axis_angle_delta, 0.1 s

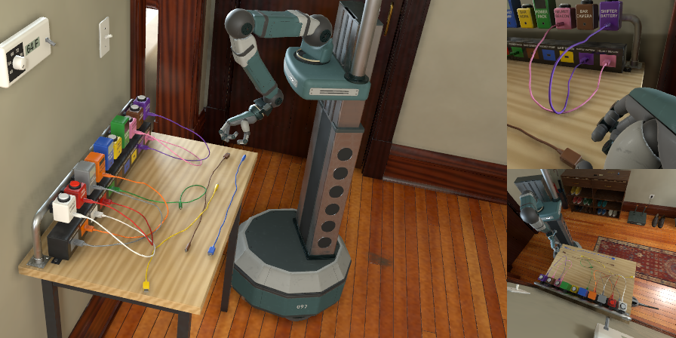R 358 161 42, 22 63 -74, 94 -34 0, 16, tips 17 25 106, 17 68 107, 7 43 75. Base. Camera 752 2053 1216, -21 -81 -55, -98 18 11

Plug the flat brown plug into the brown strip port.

position: 2.0 2.4 -1.4; rotation: 0.00 -0.03 1.00 2.3; gripper: 1.6; thumb: 0.0 0.0 0.0; index: 0.0 0.0 0.0; middle: 0.0 0.0 0.0
base: 0.0 0.0 0.0
